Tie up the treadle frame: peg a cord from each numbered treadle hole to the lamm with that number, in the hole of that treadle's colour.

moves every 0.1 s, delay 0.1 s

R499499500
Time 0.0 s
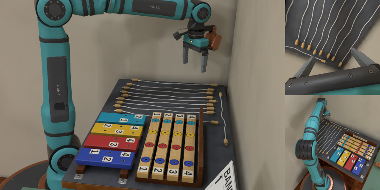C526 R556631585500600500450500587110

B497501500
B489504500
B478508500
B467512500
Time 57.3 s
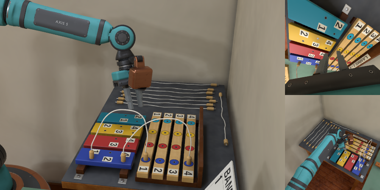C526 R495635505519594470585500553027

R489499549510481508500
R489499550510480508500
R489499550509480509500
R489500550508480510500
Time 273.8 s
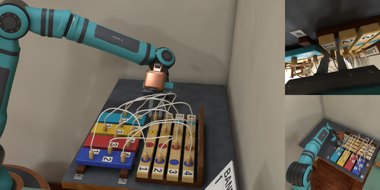C526 R512650513487562422599500484024

R500497501
R500488506
R501476514501500500500
R503463524503500499500
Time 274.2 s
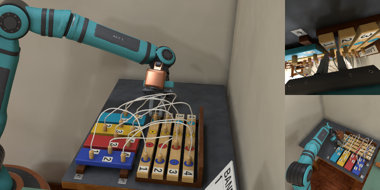C526 R513646515487562422599500484024

R504455531505500499500
R504453535507500499500
R504455535508500499515
R504462531508500499500
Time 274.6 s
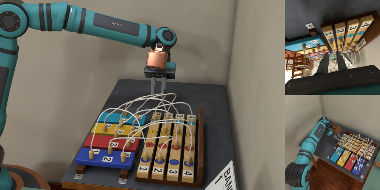C526 R515631527488568427599500484027

R503471523506501499500
R501483514504500499500
hold
hold
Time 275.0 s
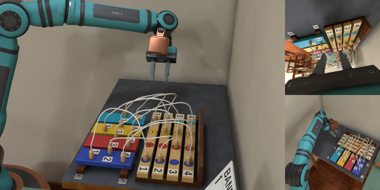C526 R516623533489572431599500484039

hold
hold
hold
hold
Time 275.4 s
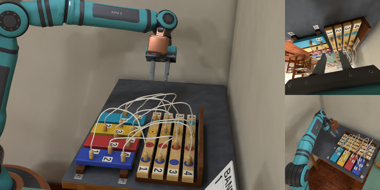C526 R516623533489572431599500484039

hold
hold
hold
hold
